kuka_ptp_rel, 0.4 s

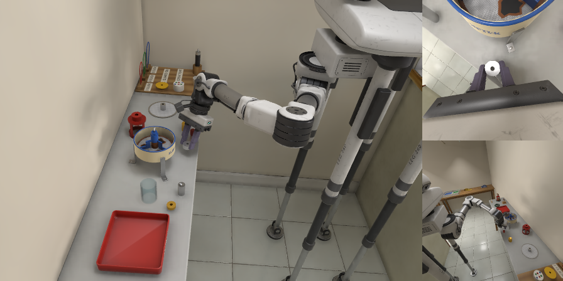R joints -69 102 92 132 103 88 -110, 655 74 46, 26 26 -93, 71 -70 0, 29. Torso joints 576. Camera 684 981 801, -9 -77 -63, -100 6 7

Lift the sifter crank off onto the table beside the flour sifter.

PTP_REL {A1 0.01, A2 -0.14, A3 0.23, A4 0.02, A5 0.32, A6 -0.29, A7 0.19}
GRIP(18.0)
